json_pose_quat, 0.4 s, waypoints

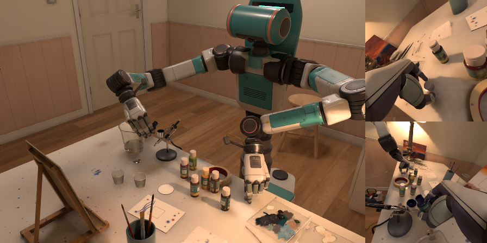R 587 -153 864, -30 29 -91, 52 85 9, 21, tips 16 30 122, 21 66 123, 4 66 123, -12 64 119, -28 63 107. L 532 253 747, 0 0 -100, -75 -66 0, 16, tips 15 -23 122, 15 -73 123, 6 -35 83, -8 -31 74, -18 -31 65. Camera 1258 627 1398, -66 -61 -44, -68 74 0
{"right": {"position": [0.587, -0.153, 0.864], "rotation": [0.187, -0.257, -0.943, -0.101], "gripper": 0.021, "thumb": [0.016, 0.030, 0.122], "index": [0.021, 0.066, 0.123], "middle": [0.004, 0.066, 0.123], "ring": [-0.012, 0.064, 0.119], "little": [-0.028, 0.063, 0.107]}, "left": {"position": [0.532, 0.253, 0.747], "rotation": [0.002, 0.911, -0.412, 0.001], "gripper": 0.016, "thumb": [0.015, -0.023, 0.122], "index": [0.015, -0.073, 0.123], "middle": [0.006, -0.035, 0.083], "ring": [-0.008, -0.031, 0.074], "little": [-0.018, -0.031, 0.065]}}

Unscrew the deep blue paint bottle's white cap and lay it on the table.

{"right": {"position": [0.587, -0.152, 0.863], "rotation": [0.166, -0.260, -0.947, -0.094], "gripper": 0.006, "thumb": [0.017, 0.049, 0.115], "index": [0.021, 0.057, 0.121], "middle": [0.004, 0.062, 0.122], "ring": [-0.013, 0.061, 0.119], "little": [-0.027, 0.063, 0.107]}, "left": {"position": [0.532, 0.253, 0.753], "thumb": [0.015, -0.022, 0.122], "index": [0.015, -0.072, 0.123], "middle": [0.006, -0.036, 0.087], "ring": [-0.008, -0.031, 0.078], "little": [-0.018, -0.033, 0.071]}}
